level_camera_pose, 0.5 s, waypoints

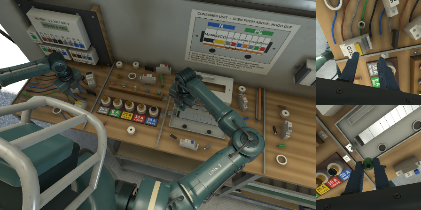R 97 802 465, 1 100 1, 81 0 -59, 20. L -392 812 550, 1 100 0, 64 -1 77, 35. Base. Camera 943, -1 86 51, 100 1 0
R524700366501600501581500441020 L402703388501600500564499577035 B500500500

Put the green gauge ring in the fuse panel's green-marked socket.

R487700377501600501590500456000 L389720389500600501550499587035
